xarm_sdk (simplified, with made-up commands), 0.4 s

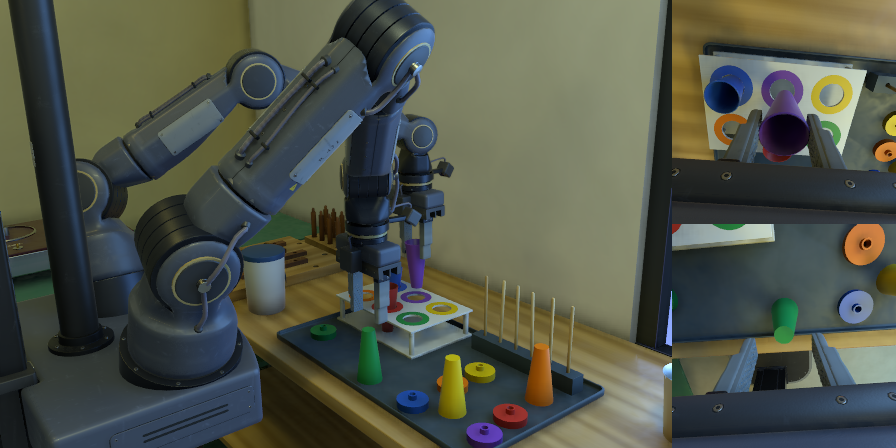R 394 -126 930, 0 1 -100, 0 -100 -1, 53. L 604 -9 958, 0 -1 -100, 0 -100 1, 42. Base. Camera -244 -947 1380, 55 78 -28, 81 -58 -4
right.set_servo_cartesian([394.3, -125.9, 930.4, -179.3, -0.1, 0.2])
right.set_gripper_position(406)
left.set_servo_cartesian([604.3, -8.7, 957.8, 179.2, 0.0, -0.2])
left.set_gripper_position(322)
base.move(0.0, 0.0, 0.0)

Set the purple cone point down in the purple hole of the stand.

right.set_servo_cartesian([393.4, -125.6, 924.1, -180.0, 0.2, 0.1])
left.set_servo_cartesian([605.2, -8.4, 951.8, 179.8, -0.2, -0.2])
left.set_gripper_position(292)
